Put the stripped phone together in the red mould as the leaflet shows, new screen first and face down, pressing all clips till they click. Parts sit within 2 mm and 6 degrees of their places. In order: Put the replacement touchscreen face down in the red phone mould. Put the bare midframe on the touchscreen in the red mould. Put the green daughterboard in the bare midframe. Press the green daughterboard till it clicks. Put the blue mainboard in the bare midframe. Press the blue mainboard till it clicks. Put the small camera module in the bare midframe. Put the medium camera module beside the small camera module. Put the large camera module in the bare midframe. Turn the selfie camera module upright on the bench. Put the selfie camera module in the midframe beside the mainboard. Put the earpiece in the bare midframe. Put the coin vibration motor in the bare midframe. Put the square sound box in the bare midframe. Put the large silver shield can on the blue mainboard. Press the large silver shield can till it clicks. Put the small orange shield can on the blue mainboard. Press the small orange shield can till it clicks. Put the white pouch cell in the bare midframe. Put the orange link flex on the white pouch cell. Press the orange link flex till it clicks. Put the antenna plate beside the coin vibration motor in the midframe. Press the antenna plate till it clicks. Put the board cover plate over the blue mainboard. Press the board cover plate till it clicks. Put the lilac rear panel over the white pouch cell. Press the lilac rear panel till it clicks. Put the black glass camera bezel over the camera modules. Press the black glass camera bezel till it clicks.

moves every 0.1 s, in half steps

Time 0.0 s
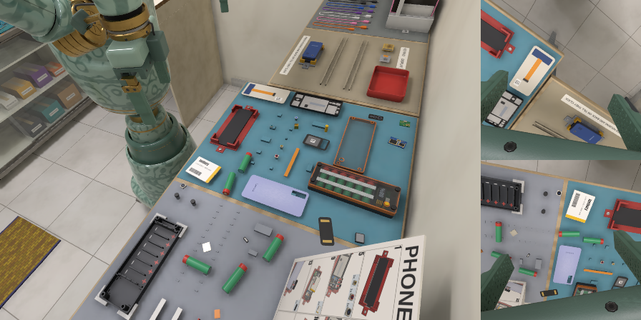C551 R457582349500600499505501600110e387517357 L487584461499600500505500600110e473531532

hold
R498500499
R495502497
R488504496503504499500
R481508493505506498500e479522485 L497498501
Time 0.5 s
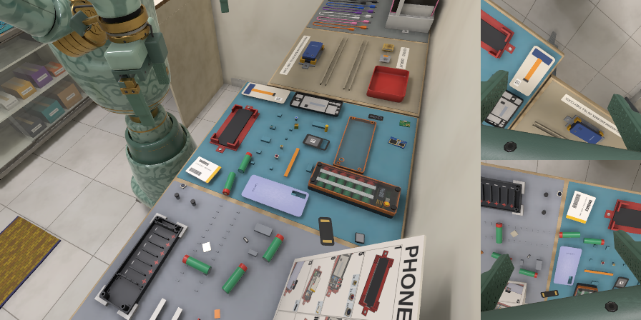C551 R456582348500600500506500600110e386517356 L487584461499600500505500600110e473531531

R475514492510506498500e472534477 L497498501
R471522490513506497500e466540474
R470528494513506497500e464546473
R470534498514506498500e464558468
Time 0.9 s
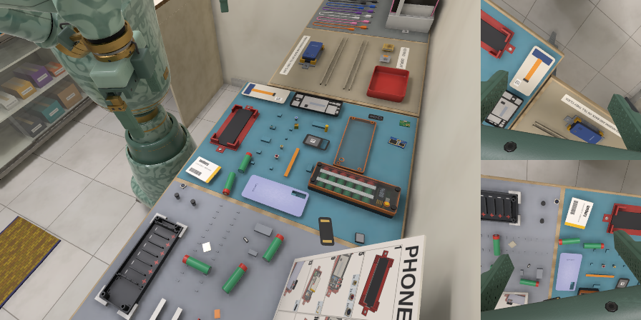C551 R451587347502600508511492599110e378526351 L487584461499600500505500600110e473531532

R473542504516504499500e471568465
R478548511518502500500e475574465
R486550520518498500500e482580464
R492550529518494500500e493586465
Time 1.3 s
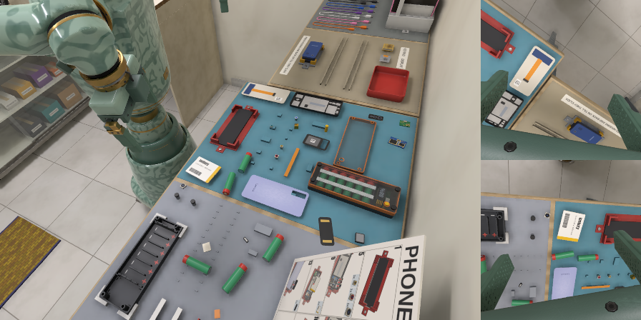C551 R446595348503598520512480597110e373541344 L487584461499600500505500600110e473531532

R502550537516490499500e506586467
R511546544513484500500e519586467
R518540549511480501500e533580470
R523534552507478499500e542572474
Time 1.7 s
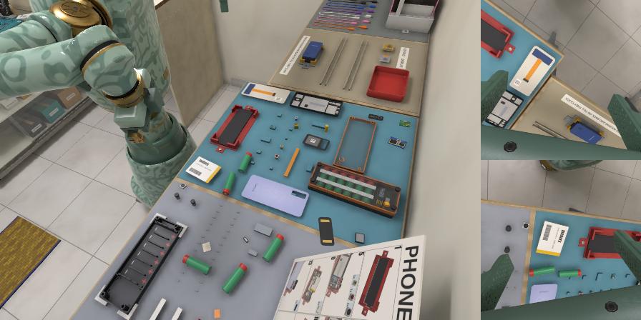C551 R448607357501595531502469595110e376559337 L487584461499600500505500600110e473531532

R528526555503474499500e552562477
R530516551496472498500e559550481
R531510549493472496500e564536485
R531502545488474496500e566522489
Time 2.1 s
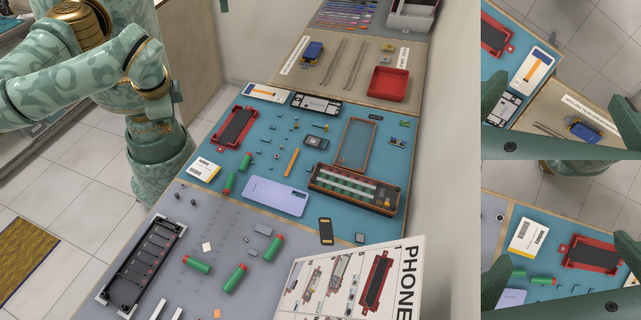C551 R454611367496595531485469594110e389570333 L487584461499600500505500600110e473531532

R528496537485476495500e564510492
R526492529483478494500
R524488523481478493500
R522486518480482495500
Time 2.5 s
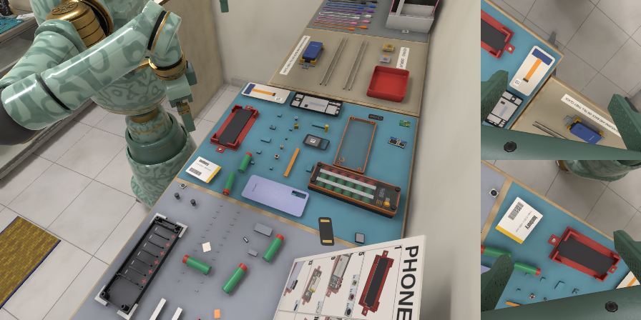C551 R460610374495598519468481593110e401571332 L487584461499600500505500600110e473531531

R518486514480486495500e544486502
R515486510483488494500e529476504 Le498496499
R511486505486490493500e522478505
R510488503488492494500e519482503 Le500504500
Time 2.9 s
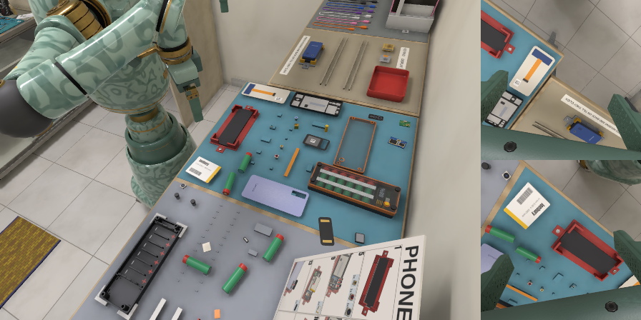C551 R464607377499600504457496590110e409568333 L487584461499600500505500600110e473530531

R506492501492496498500
R502494501496498500500
hold
hold
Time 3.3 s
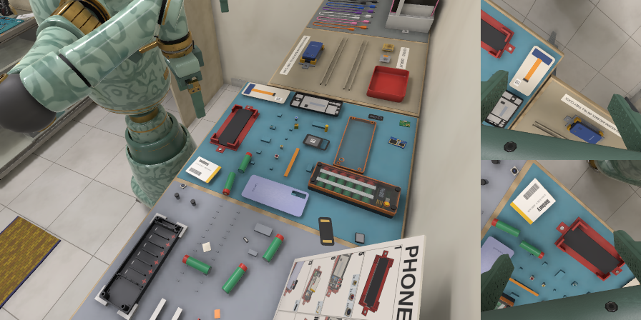C551 R465606377500600500455500589110e411566333 L487584461499600500505500600110e473531531

R500500500
hold
R500502500 L500502500
R500512500e503520499 L500512500e500506500
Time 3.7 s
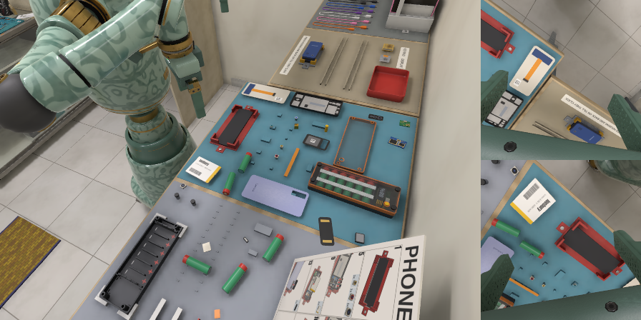C551 R465606377500600500455500589110e411566333 L487584461499600500505500600110e473531531

R500528500e505540498 L502528501e503516499
R502544501502500501500e505552498 L502544501e506528501
R502554501e504556497 L503554499499500502500e509534500
R499552502e505556498 L500552500e511536501
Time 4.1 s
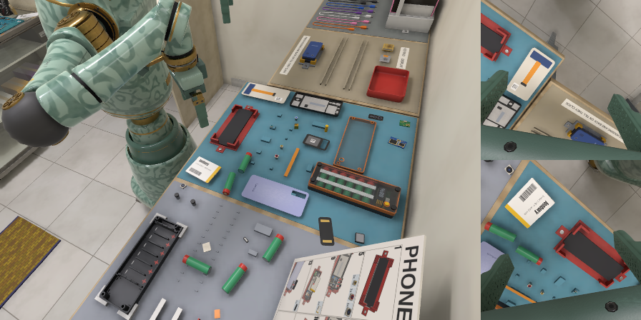C551 R466615377499600500455499589110e412576332 L487593461498600500505500600110e474536532

R499544502e505550498 L499542502e509534500
R500538500e505546498 L499536502e508534502
R500540500e504548497 L500542500e511536501
R498542499e504548497 L498542499e511536501
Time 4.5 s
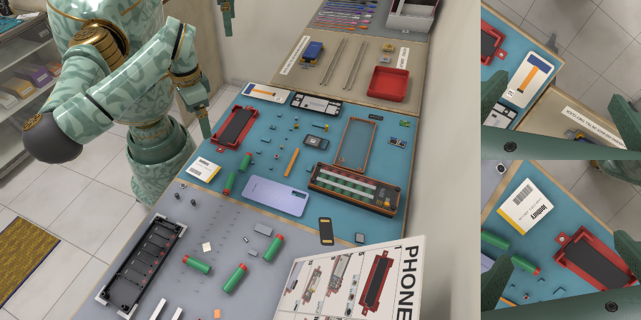C551 R466623377499600500455500589110e412586332 L488601461498600500505501600110e476544532

R497542501e504548497 L497542501e511534501
R497538501e503546499 L496536500e509532500
R497528501e503544499 L496528500501500498500e504528500
R496514500e500526500 L496512500e500512500
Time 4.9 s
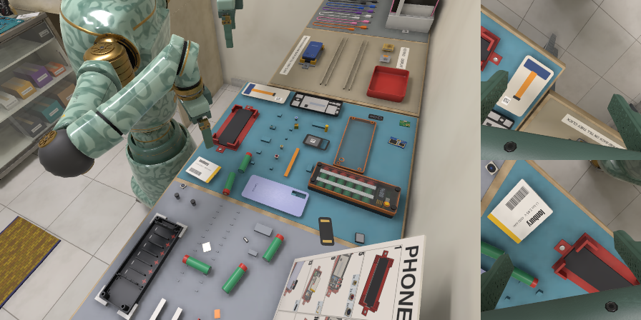C551 R466633377500600500455500589110e413596331 L487611461499600500505500600110e478551532

Le497500501
hold
hold
R502500501500500500500 L502502501
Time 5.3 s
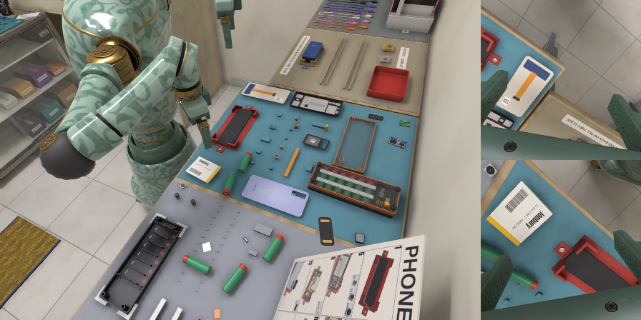C551 R465633377500600500455500589110e413597331 L487610461499600500505500600110e477550532

L502500501500500500473
L512508490500508500500
L528520476500520500500
L546546463500528500500
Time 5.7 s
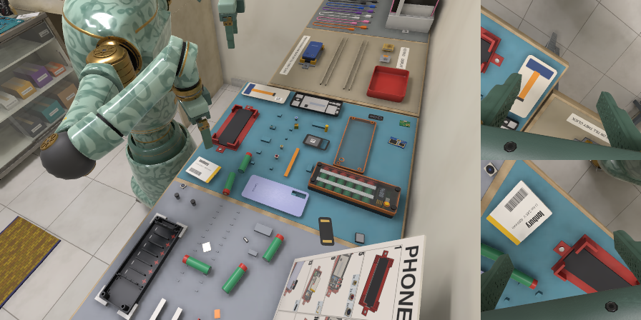C551 R465633377500600500455500589110e413597331 L490613459499600500512500599083e480553529

L556568457500534500500
L553586457501534498500
L547598461499530497500
L539600468499524497500
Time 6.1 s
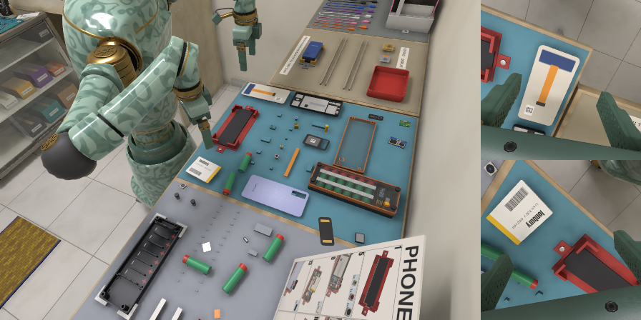C551 R465633377500600500455500589110e413597331 L501629450499600501534500594083e488568520

L530594477498520499500
L519576485498514499500
L509558491
L504534497499502497500
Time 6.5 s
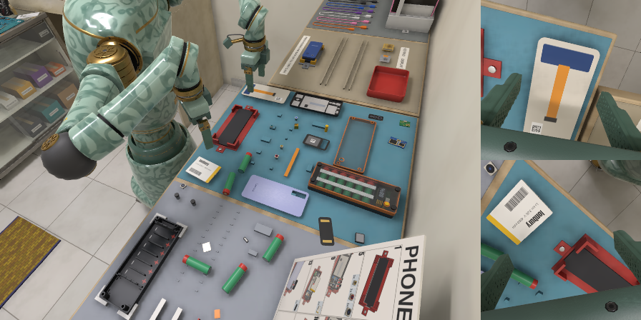C551 R465633377500600500455500589110e413597331 L506646446499600500544500590083e491581516

L500514500
hold
hold
L502512501
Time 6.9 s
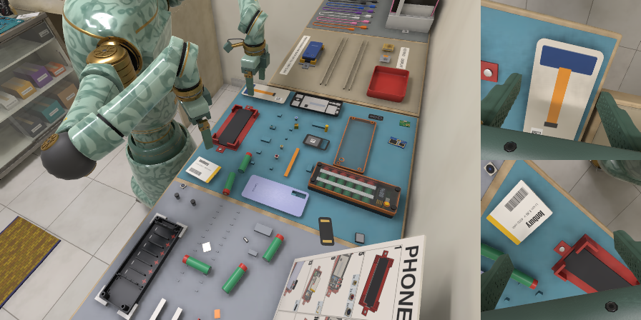C551 R465633377500600500455500589110e413597331 L506648446500600500544500590083e491582516

L504526502
L504526502
L500516500
L498508499
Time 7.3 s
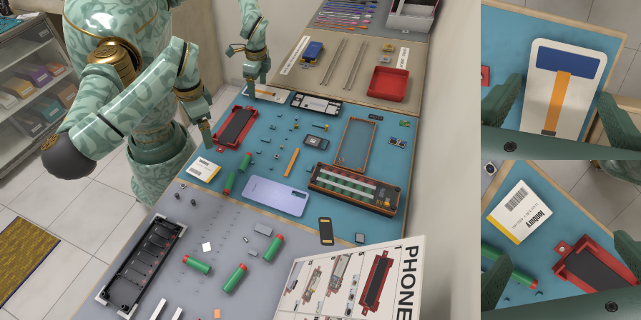C551 R465633377500600500455500589110e413597331 L506653446500600500544500590083e492585515

hold
hold
L499498502500500500486
hold
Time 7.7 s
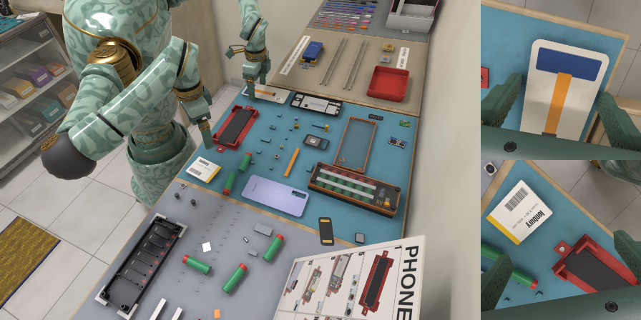C551 R465633377500600500455500589110e413597331 L506653446500600500544500590083e492585515

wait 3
L500500500500500500496
hold
hold
L498478499
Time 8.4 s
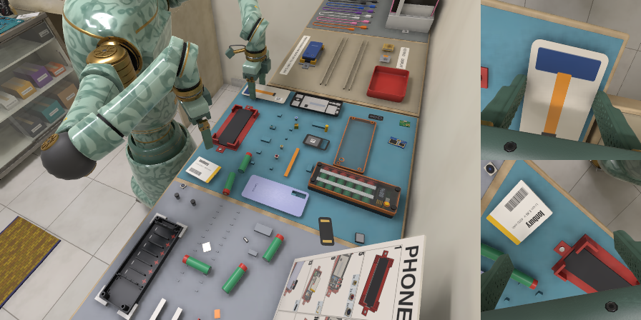C551 R465633377500600500455500589110e413597331 L506653446500600500544500590072e492585515

L498458499
L499446502
L499444502
L500446500
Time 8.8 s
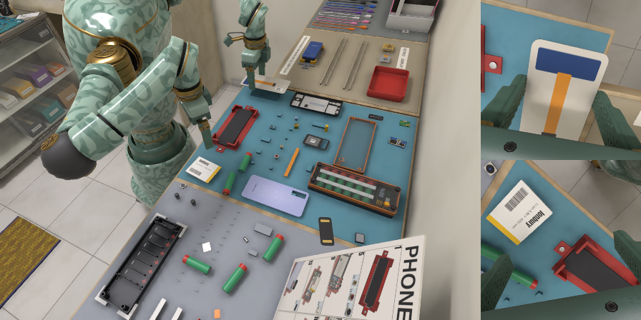C551 R465633377500600500455500589110e413597331 L506643446500600500544500590072e491579516

L500454500
L499472502
hold
hold
hold
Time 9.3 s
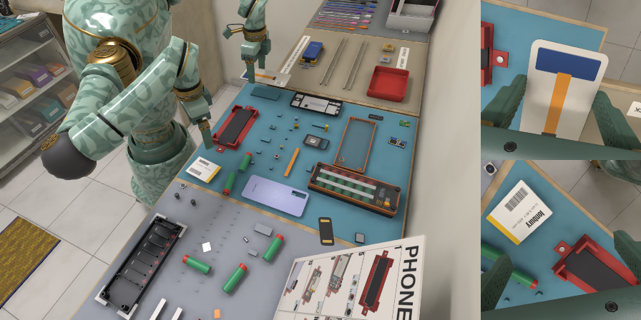C551 R465633377500600500455500589110e413597331 L506637446500600500544500590072e490576516

B501500496
B504501485
B509503470
B514505455
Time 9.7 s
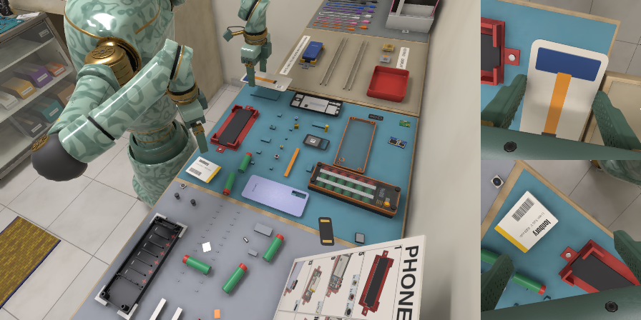C551 R462633373500600500460500592110e409597331 L507637440500600500549500587072e493576512

B518506443
B520506433
R498500499 B521506428
B522506427
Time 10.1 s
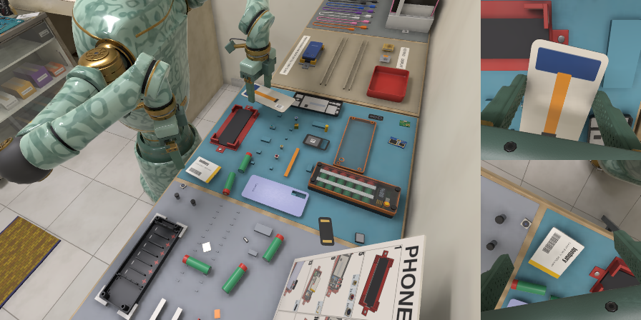C551 R450633361500600500479500598110e390597331 L507637418500600500565500576072e507576493

B521506430
B519505437
B516504449
B512503462
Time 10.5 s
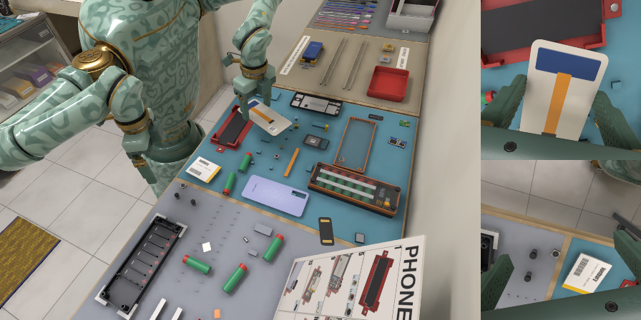C551 R439633354500600500495500600110e372597334 L504637401500600500577500564072e517576471

B507502477
L499498502 B503502489
B502503488
B505506475
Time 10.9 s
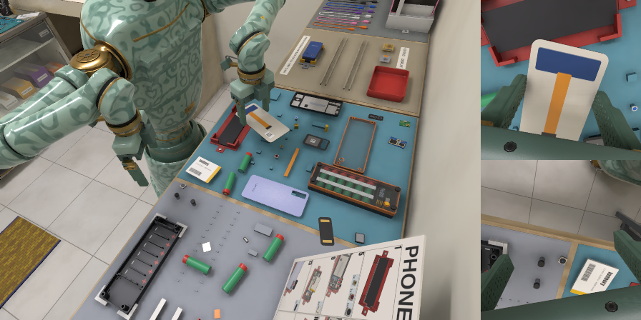C551 R435633352500600500500500600110e367597335 L503637396500600500580500560072e519576465

B510509458
B514512445
B516514436
B517515430
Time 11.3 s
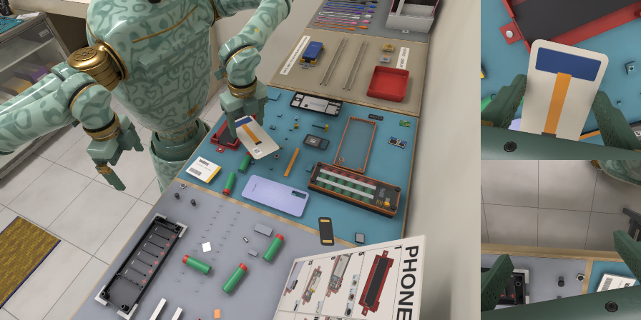C551 R421633350500600500517500598110e354597344 L496637381500600500589500545072e524576449

B517515427
B517514429
B515513436
B513512446
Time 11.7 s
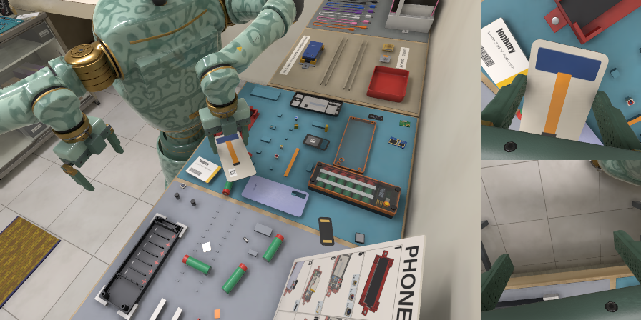C551 R405633351500600500537500593110e338597359 L485637366500600501596500527072e525576427

B510510457
B507506472
hold
hold
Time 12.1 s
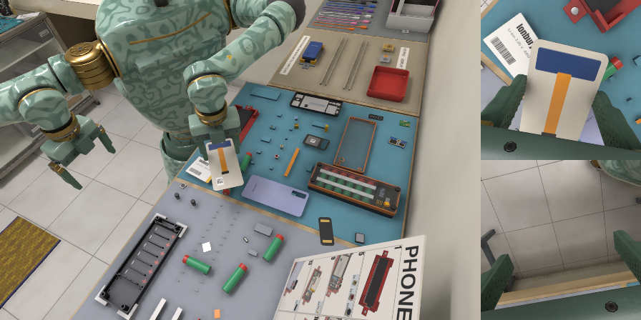C551 R400633352500600500543500590110e332597366 L480637362500600500598500520072e525576418

hold
hold
hold
L504502527500510500500
